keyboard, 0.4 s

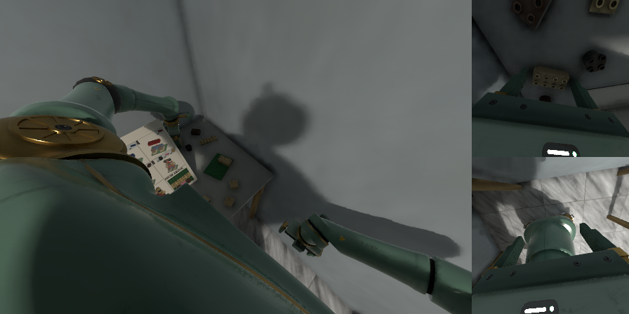R 227 679 88, 0 100 0, 77 0 -64, 110. L -307 624 554, -9 100 -3, 29 0 -96, 83. Base. Head 40 54. Camera 1404, 0 81 58, 100 0 0

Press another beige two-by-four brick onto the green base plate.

L> f1 s1 x40
